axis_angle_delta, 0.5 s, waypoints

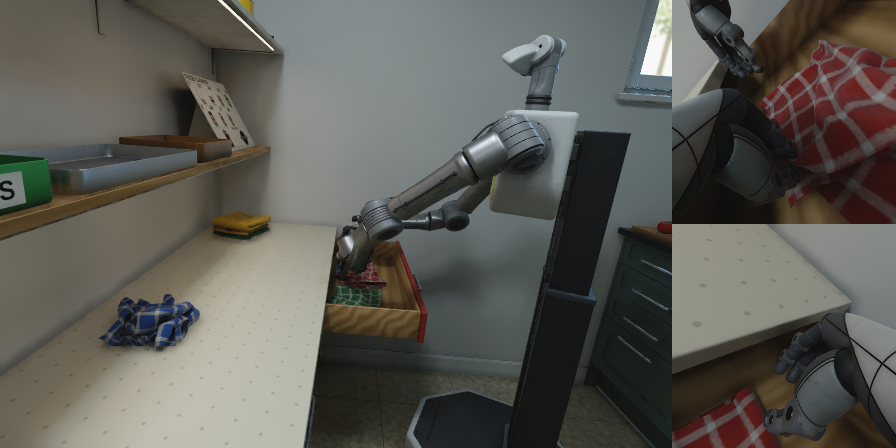R 723 -253 759, 10 15 -98, 84 -54 0, 40, tips 14 23 135, 25 79 135, 6 78 136, -11 79 132. L 652 -85 696, 20 -10 -97, -43 89 -18, 1, tips 17 -41 132, 24 -57 135, 7 -59 134, -11 -55 132. Base. Camera 54 1237 1313, 42 -87 -26, -89 -46 7

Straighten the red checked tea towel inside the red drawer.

right position: 0.0 0.0 0.0; thumb: 0.0 0.0 0.0; index: 0.0 -0.1 0.0; middle: 0.0 0.0 0.0; ring: 0.0 0.0 0.0
left position: 0.2 -0.2 -0.2; rotation: -0.78 -0.62 -0.02 1.0; gripper: 0.0; thumb: 0.0 -0.1 0.1; index: -0.1 0.4 -0.1; middle: -0.1 0.2 0.0; ring: 0.0 0.2 0.0
base: 0.0 0.0 0.0
